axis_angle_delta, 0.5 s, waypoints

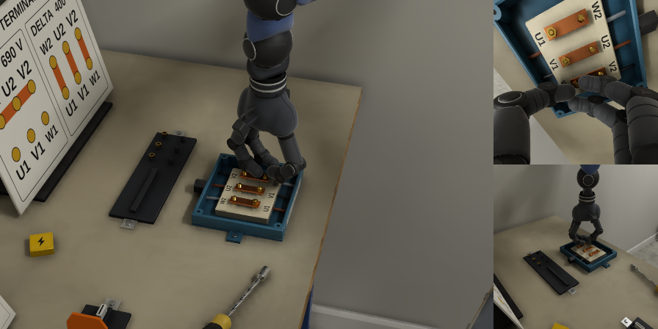R 668 -229 834, -1 -4 -100, 100 -2 -1, 0, tips 0 -12 160, 15 13 162, -15 0 157. Base. Camera -25 680 1718, 50 -62 -60, -77 -64 2

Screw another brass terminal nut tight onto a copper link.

position: 0.6 0.2 0.3; rotation: 0.00 0.00 1.00 43.4; gripper: 0.8; thumb: 0.0 -0.4 -0.1; index: 0.0 0.3 -0.1; middle: 0.0 1.2 0.2
base: 0.0 0.0 0.0
